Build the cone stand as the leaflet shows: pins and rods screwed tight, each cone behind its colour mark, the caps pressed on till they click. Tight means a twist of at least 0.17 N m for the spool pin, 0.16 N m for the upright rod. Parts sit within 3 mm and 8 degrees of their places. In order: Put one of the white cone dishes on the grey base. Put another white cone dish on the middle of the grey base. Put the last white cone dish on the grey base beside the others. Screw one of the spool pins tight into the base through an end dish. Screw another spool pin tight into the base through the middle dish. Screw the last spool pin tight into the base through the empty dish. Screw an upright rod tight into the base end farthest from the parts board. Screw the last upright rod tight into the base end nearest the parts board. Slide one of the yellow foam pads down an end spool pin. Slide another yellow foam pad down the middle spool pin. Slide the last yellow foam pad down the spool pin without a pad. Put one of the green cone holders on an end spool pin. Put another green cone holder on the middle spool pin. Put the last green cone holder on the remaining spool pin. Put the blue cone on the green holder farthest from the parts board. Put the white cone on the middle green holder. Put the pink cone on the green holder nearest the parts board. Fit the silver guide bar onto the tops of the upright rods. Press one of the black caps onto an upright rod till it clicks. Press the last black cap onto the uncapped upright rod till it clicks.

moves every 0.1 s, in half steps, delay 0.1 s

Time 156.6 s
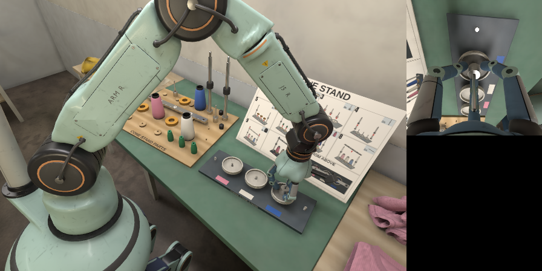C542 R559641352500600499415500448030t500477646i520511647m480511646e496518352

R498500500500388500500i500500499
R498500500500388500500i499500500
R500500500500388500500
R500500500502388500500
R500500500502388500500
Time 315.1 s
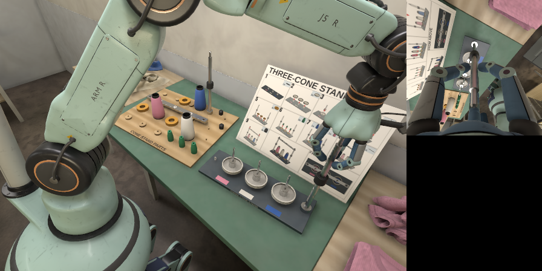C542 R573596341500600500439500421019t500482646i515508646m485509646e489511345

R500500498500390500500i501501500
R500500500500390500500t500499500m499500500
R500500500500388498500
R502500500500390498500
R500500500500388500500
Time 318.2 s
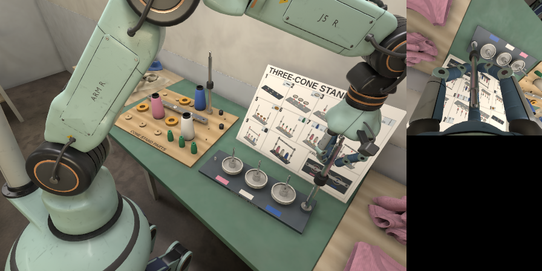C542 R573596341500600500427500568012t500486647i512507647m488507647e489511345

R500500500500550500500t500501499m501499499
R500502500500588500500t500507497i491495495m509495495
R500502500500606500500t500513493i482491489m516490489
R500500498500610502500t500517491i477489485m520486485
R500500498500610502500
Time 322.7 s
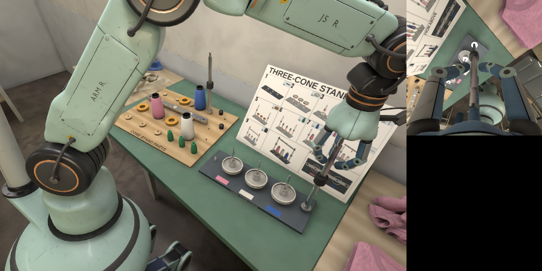C542 R573596340500600500456500410020t500482646i515509646m484509646e489511345

R498502500500390500500m499500500
R500500500500388500500
R502500500500390500500
R502500500500388498500
R500500500500388498500
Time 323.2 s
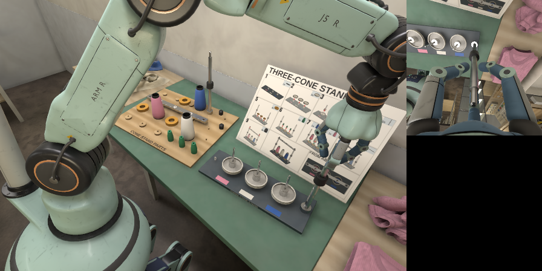C542 R573596340500600500563500422021t500481646i516509647m484509646e489511345

R500500500500388500500
R500500500500390500500
R500500502500390500500
R500500500500390500500
R500500500500390500500
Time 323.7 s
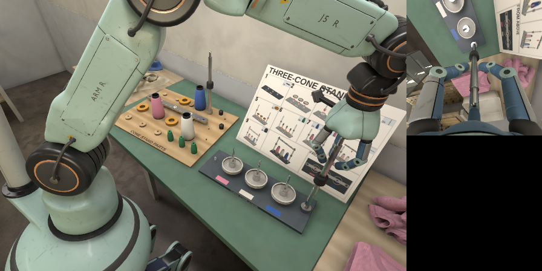C542 R573596341500600500599500515021t500481646i516509647m483509646e489511345

R500500500500390500500
R500500500498388500500
R500500500498388500500
R500500502500390500500
R500500502500390500500
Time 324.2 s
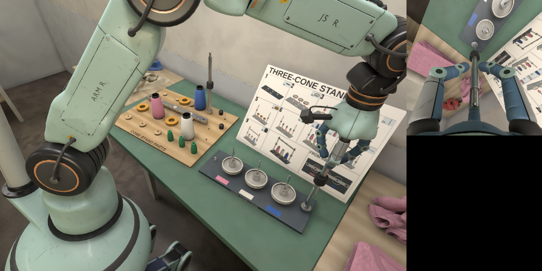C542 R573596340500600499546501589021t500481646i516509647m483509646e489511345

R500500500500388500500
R498500500500390500500
R498500500500390498500
R500500500500396498500
R500500500500436500500
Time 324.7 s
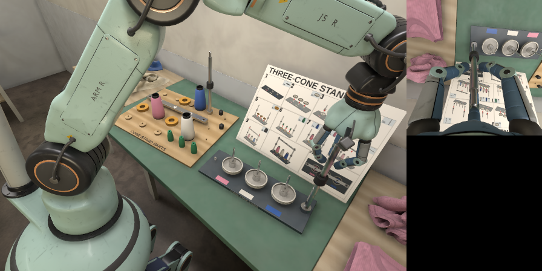C542 R573596341500600500447500585021t500481646i516509647m483509646e488511345

R500500500500476500500
hold
hold
R500500500500504500500t500504500i496497500m504498500
hold
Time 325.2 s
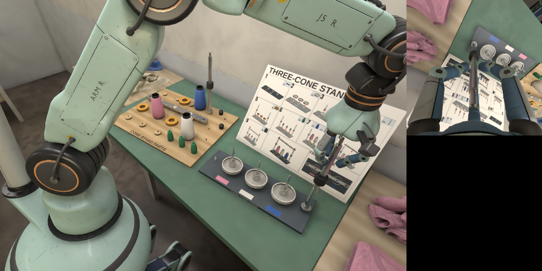C542 R573596341500600500425500566021t500481646i516509647m484509646e488511345

R502500500500504500500t500504500i495497500
R500500500500506500500t500504500i495498500m504498500
R500500500500506500500t500504500i495498499m504498500
R500500500500512500500t500499500i500500499m504498500
R500500500500546500500t500511495i485491491m513492492
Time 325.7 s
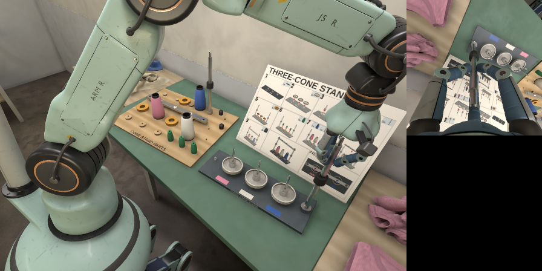C542 R573596341500600500428500569011t500486647i511506647m488507647e488511345

R500502500500584500500t500522486i472484478m526485479
R502500500500602500500t500527482i466482471m531481472
R502500500501606502500t500523485i469485476m526482477
R502498500502606500500t500525484i467483472m528480474
R502498499500606500500t500527481i464482468m531478470
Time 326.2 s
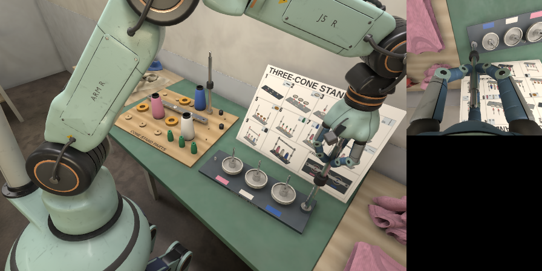C542 R573596341500600500492500600007t500488645i510504646m491508646e489511345

R500498498500606500500i464482467
R500498498500606500500
R502498499500604500500
R502498499500606500500
R500498498502606500500
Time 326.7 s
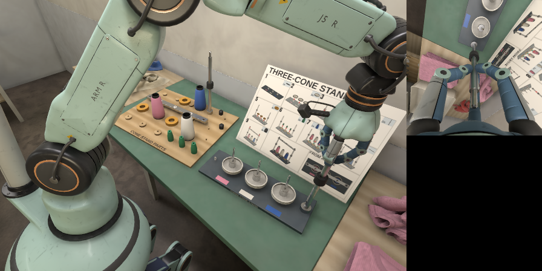C542 R573596341500600500585500553007t500488645i510504646m491507645e489511345

R500498498502606500500
R500498498500606500500i464483468m530477470
R500498498500598500500
R500498498500562500500
R500498498500522500500
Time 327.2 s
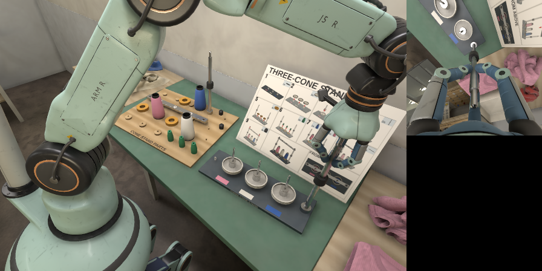C542 R573596341500600500595500469007t500488645i510504646m491507645e489511345

hold
hold
R500498498500510500500
R500498498500522500500
R500498498500528500500t501527481i463484468m530476469
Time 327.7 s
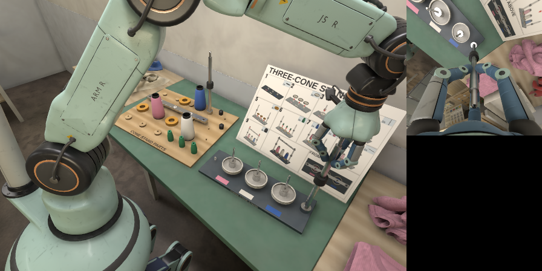C542 R573596341500600500589500454007t500488645i510504646m491507645e489511345

R500498498500528500500
R500498498500526500500
R500498498500526500500
R499498498500528500500
R499498498500528500500
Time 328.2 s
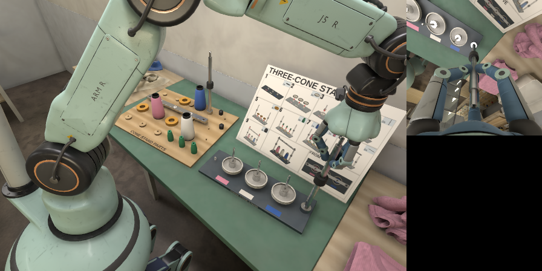C542 R574596341500600500574500433007t500488645i510504646m491507645e489511345

R500498498500526502500
R500498498500526502500
R499498498500526500500
R498498500500528500500
R498498500500528500500
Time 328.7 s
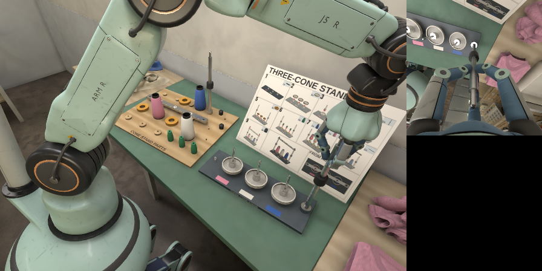C542 R574596340500600500554500416007t500488645i509504646m490506645e489511345

R499498498500526500500
R499498498500526500500t501528481i464485469m530476469
R500498500500528500500
R498498500500528500500
R498498500500526500500
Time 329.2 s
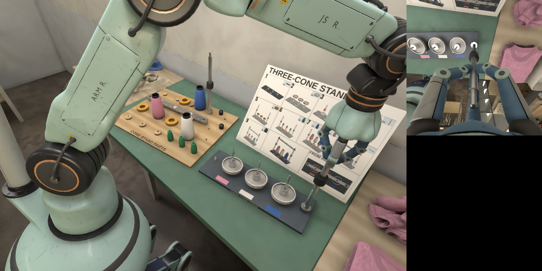C542 R574596340500600500533500406007t500488645i510504646m491507645e489511345

R500498500500520500500
R500498500500514500500t501528481m529474469
R500498500500512500500
R500498500500510500500
R500498500500510500500
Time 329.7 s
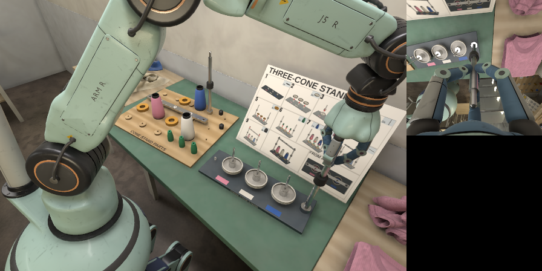C542 R573596340500600500517500401007t500488645i510504646m491507645e489511345

R500498500500510500500
R500498500500510500500t501528481i462487469m528473469
R500498500500510500500
R500498500500510500500
R500498500500510500500
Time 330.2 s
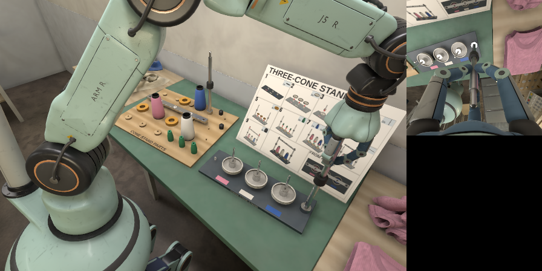C542 R573596340500600500508500400007t500488645i510503646m491507645e489511345

R500498500500510500500
R500498500500512500500t501528481i462488469m528472468
R500498498500512500500t501528481i462489469
R499498498500510500500t501528481m527471468
R498498500500510500500t501528481i461490469
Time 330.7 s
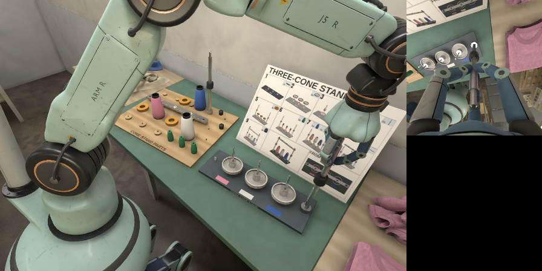C542 R573596340500600500499500400007t500488645i510503646m491507645e489511345

R500498500500510500500t501528481
R500498500500510500500t501528481
R500498500500512500500t501528481m527470468
R500500500500498500500t502528481
R500500500500492500500t502528481i461491469m526470468
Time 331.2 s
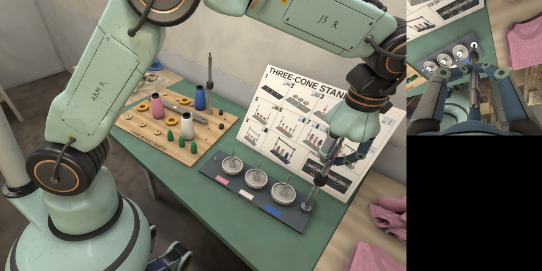C542 R573596340500600500491500400007t500488645i510503646m491507645e489511345

Rt502528481
Rt502528481
Rt502528481
Rt501516491i475495485m520482483
R500498500t500502499i497499499m502498499
Rt500498500i501501500m498501500
Rt500496500i503502500m496501500
R500488500t500491500i509507500m492503500
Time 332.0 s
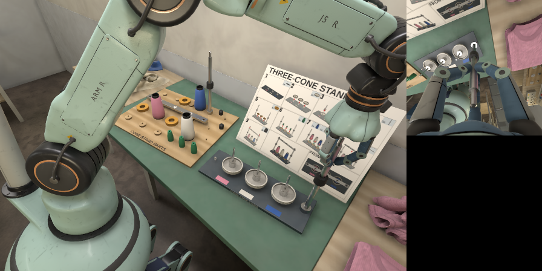C542 R574596340500600500495500400012t500486646i512503646m490509646e489511345

R500468500t500490500i510509500m490503500
R500442502500498500500t500494500i507507500
R498418508500494500500i502503500m496501500
R496408524500482500500t500500501m499500501
R493414546500462500500
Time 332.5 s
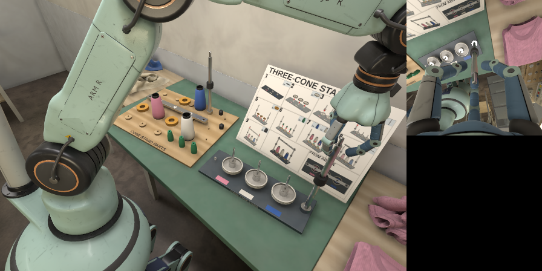C542 R573585341500600500497500400031t500476646i521511646m480512646e487509345

R489440569500444500500
R487474589500428502500
R482500599500418502500
R479510602500412500500
R472512598500412500500
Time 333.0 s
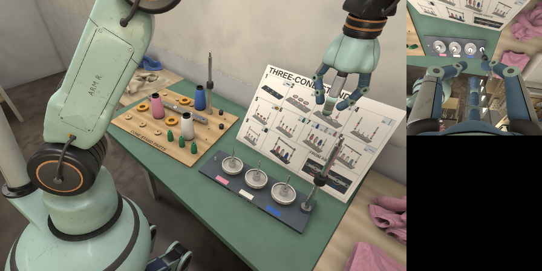C542 R570572361500600499550500414031t500476647i520511646m480512647e484508351

R464510598502414500500
R456506596502414500500
R451504593500412500500
R446500588500412500500
R441498589502412500500
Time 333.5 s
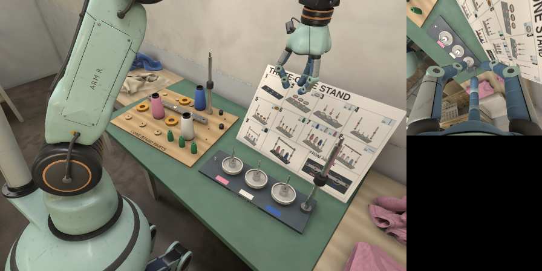C542 R559574390501600499599499487031t500476647i520511646m480512647e475506361

R440498586501414502500
R438498586500412502500
R440498586500414500500
R440498584502414500500
R438498586501412502500
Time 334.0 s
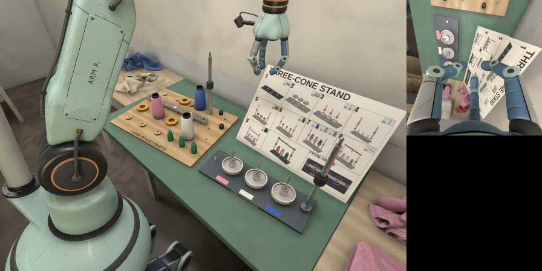C542 R542573414501600499577500564031t500476647i520511646m480512647e468505367

R440498584501414502500
R440498586502414500500
R440498584500416500500
R438498586500414500500
R440498586502414500500
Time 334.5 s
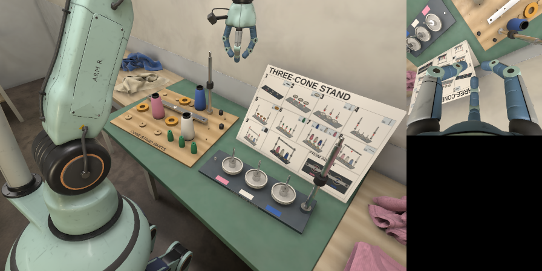C542 R526573437501600499505501600031t500476647i520511646m480512647e465507375

R440498584502414500500
R440500584502414500500
R447504576500426502500
R459510558500442502500
R475514535502464500500
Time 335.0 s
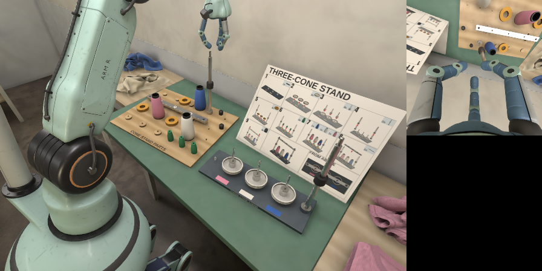C542 R510573459500600499436501576031t500476647i520511646m480512647e464513386

R488508514502484500500
R498504501
R502504500
R502504500
hold
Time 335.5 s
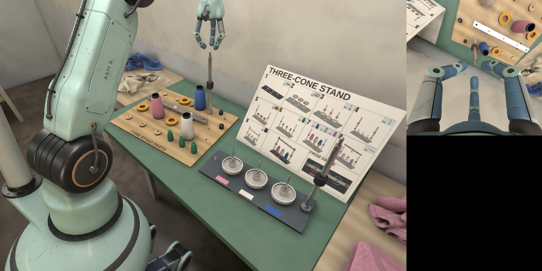C542 R508575462500600500427500568031t500476647i520511646m480512647e464514387

hold
R500516500
R500534502
R500552502
R500564502
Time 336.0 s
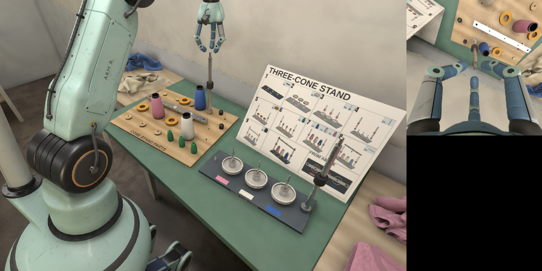C542 R508580463500600500427500569031t500476647i520511646m480512647e464514387

R500566502
R500562500
R500548500
R500534500
R500516500
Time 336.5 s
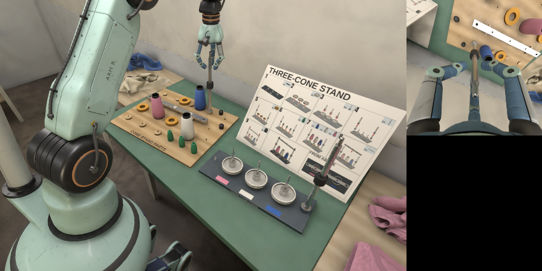C542 R508596463500600500427500569031t500476647i520511646m480512647e465516389

hold
hold
Rt500506500i496498501m505497500
hold
Rt500506500i496498500m505497500
Rt500506500i494497500m505497500
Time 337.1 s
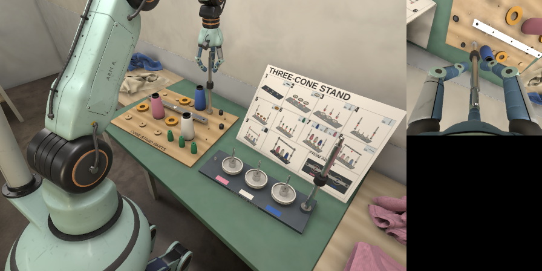C542 R508597463500600500427500569022t500482647i518510647m484510647e465516389

Rt500506500m505497500
Rt500506500i495497500m505497500
Rt500506499i494497499m505497499
Rt500504498i494497497m505497497
Rt500511493i485491490m515491490
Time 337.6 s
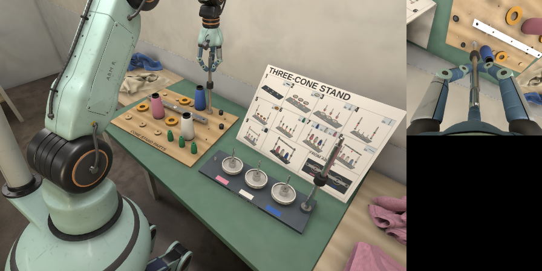C542 R508597463500600500427500569010t500488647i512507648m488507648e465516389

Rt500518488i476486482m524486482
Rt500521487i474485480m526485480
Rt500520488
hold
hold
R500478498
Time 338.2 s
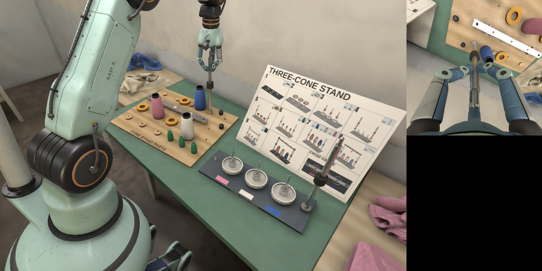C542 R508597463500600500427500569007t500490646i511506646m490506646e465516389

R501456494500498500500
R500446475500490500500
R502450451500482500500
R501466426500472500500
R503486412500466500500
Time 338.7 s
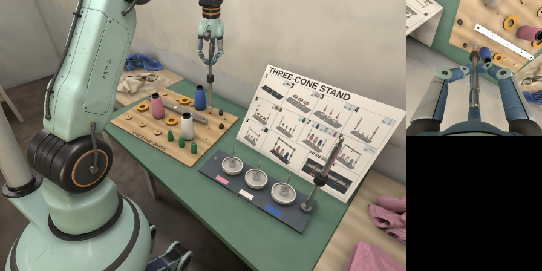C542 R508587457500600500422500563007t500490646i511506646m490506646e463511384

R504498406500464500500
R503502404500464500500
R502504406498464500500
R503504404498462500500
R504504406498462500500
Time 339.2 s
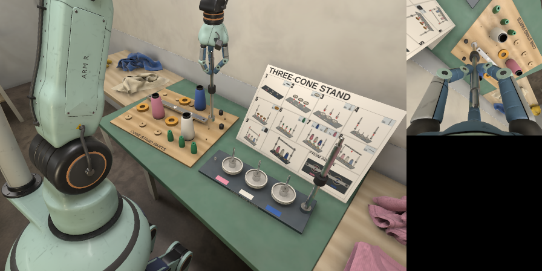C542 R509586432500600501406500534007t500490646i511506646m490506646e456500367

R504502406498464500500
R502502406498464500500
R502504406498462500500
R504504406498462500500
R505506411498464500500
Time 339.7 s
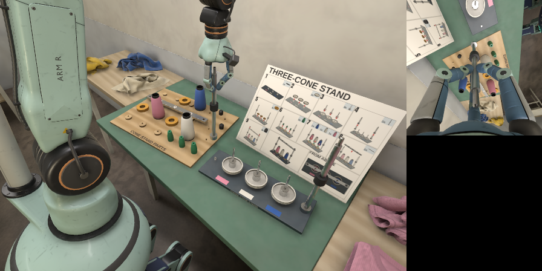C542 R510587407500600501400500500007t500490646i511506646m490506646e447494354

R503510429498472500500
R502512449498480500500i474487481m525486481
R500510473
R500506492500496500500
hold
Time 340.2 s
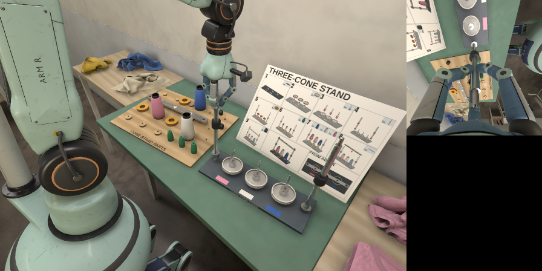C542 R510590389500600500403500477007t500490646i511506646m490506646e441493349

R502502500
R500502500
R500502502
hold
R500500500
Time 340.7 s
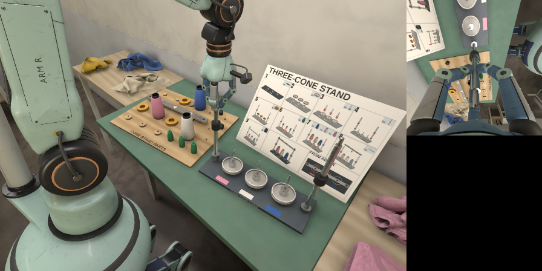C542 R510591390500600500403500477007t500490646i511506646m490506646e442493349

hold
hold
hold
R501502502
R505508503498500501500
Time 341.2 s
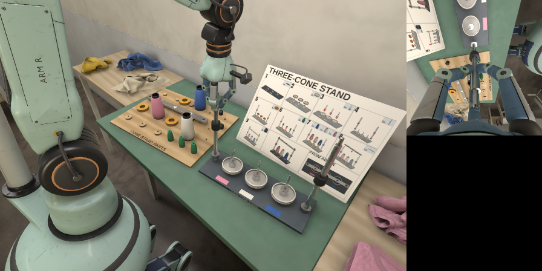C542 R511591390500600500403500477007t500490646i511506646m490506646e442493349

R505510503
R503510503
R500508500
R500508500
R500508500
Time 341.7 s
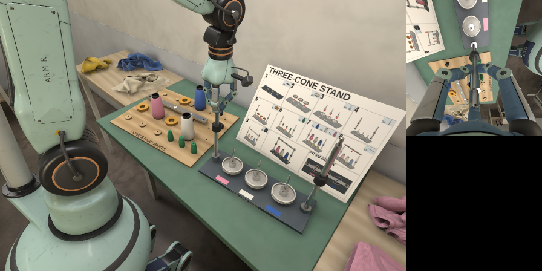C542 R511594390499600499403499477007t500490646i511506646m490506646e444493350

R500508500
R500508500
R501510496
R500500500
R500498498
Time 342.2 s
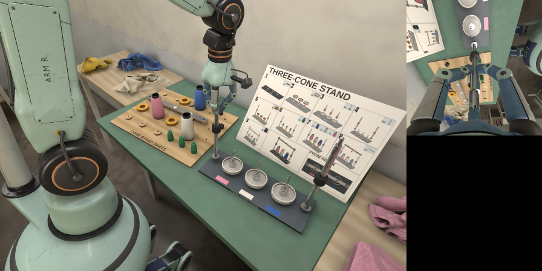C542 R511595391499600500403499477007t500490646i510506646m489506646e444493351

hold
hold
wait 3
R501500496500504500500t500517490i476487483m525487483
R501500496500514500500i477488484m524487484
R501500496498554500500t500516491m524488484
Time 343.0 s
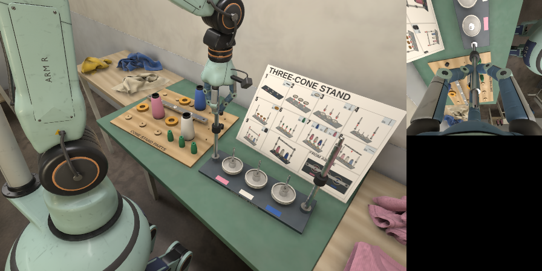C542 R511595391499600500403499478007t500490646i511506646m489506646e444493351

R501500496498596500500i478489485m523488484
R499500496500614500500t500515492m523488485
R499500496500620500500
R499500498500618500500
R499500498498622500500
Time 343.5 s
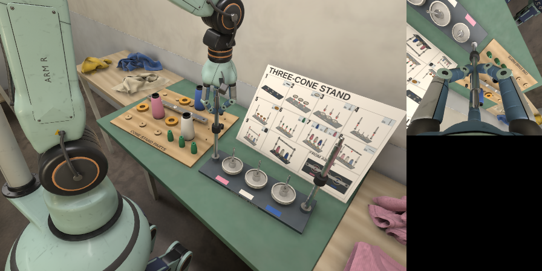C542 R511595390499600500417499555008t500490646i511507646m489507646e444493350

R499500498500620500500
R498500500500620500500
R498500500500620502500
R498500500500620502500
R498500500500618500500i478489486m522488485
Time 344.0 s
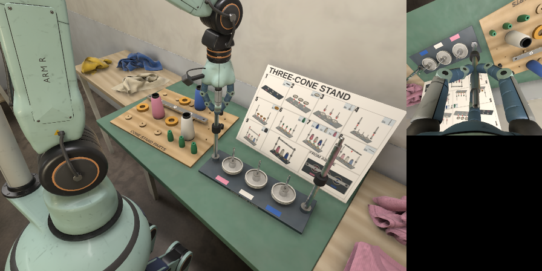C542 R511595390500600500524500597008t500490646i511506646m490507646e443493350

R498500500500618500500
R500500500500618500500
R500502500500620500500
R500502502500618500500
R500500502502618500500i476491486m520487486
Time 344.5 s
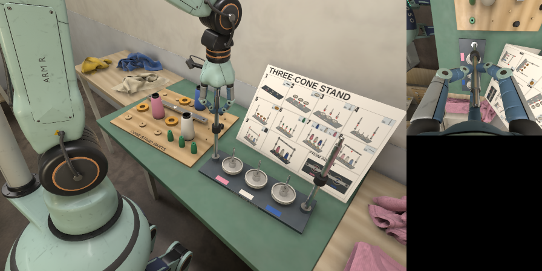C542 R510595390501600500598500521008t500490646i512506646m491507646e443493350

R500500502502618500500
R502502500500618500500
R502502500500618502500
R502500500500618502500
R502502500500620500500
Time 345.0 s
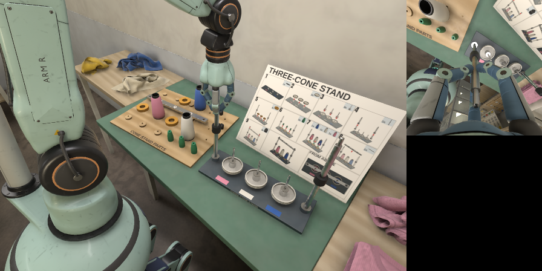C542 R510595391500600500563500422008t500490646i512506646m490507646e443493350

R502502500500620500500
R502500499500618500500
R502502499500618500500i476492485
R502502499500618500500
R502500499500610500500
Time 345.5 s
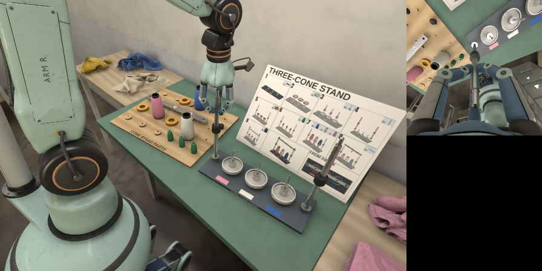C542 R511595391500600500468500405008t500490646i512506646m490507646e444493350

R502500499500570502500
R500502498500526500500
hold
hold
R500500500500500500500
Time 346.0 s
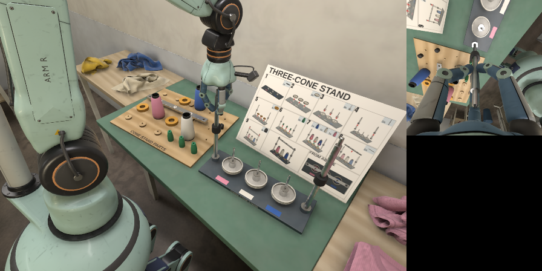C542 R511595391500600500424500435008t500490646i511506646m490507646e444493350

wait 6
Ri476492485m520486485
Rt500514492i478491486m519487486
Rt500507496i488496494m510493494
R500502498500496500500t500499500i500500501m500501500
R500502498500494502500t500498500i502501500m498501500
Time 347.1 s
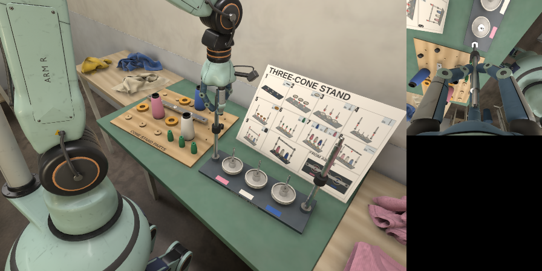C542 R511595391500600500424500435008t500489646i511506646m490507646e444493350

R500502500500494502500t500496500i504502500m497502500
R500502500500468500500t500494500i505503500m496503500
R500500500500424498500t500494500i504503500m495503500
R498500500500398498500i502501500m497501500
R498500500500390500500t500499500m499500500
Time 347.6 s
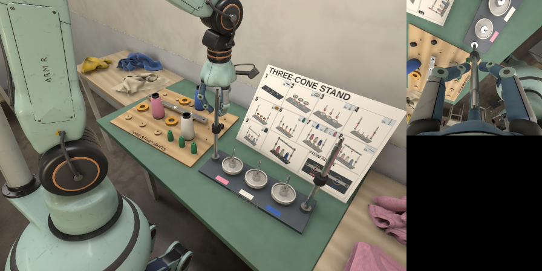C542 R511595391500600500447500415020t500482646i516509647m485510646e444493350

R500500498500388500500
R500500498500388500500
R500500500500388500500
R500500500500388500500i499500500
R500500500500390500500
